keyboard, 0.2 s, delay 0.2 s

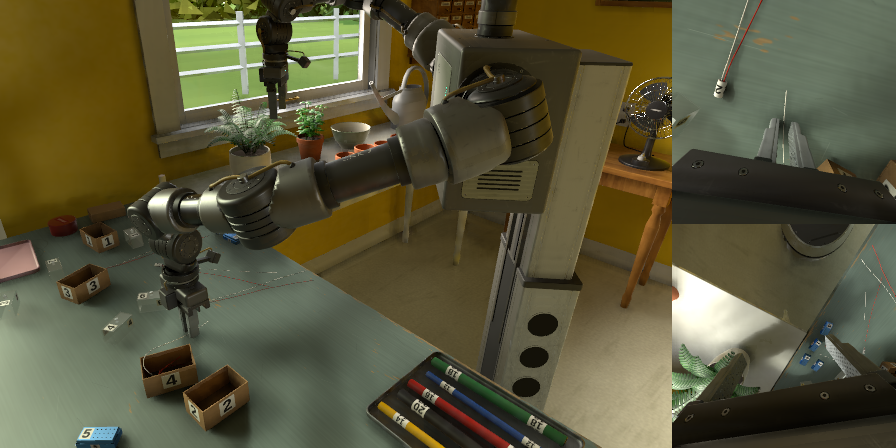R -161 313 1319, 0 100 0, -10 0 -100, 110. L -299 641 768, 0 100 0, 70 0 -71, 15. Base. Camera 654, 0 46 89, 100 -1 0

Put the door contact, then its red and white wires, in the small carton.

L> r2 s1 e1 x15
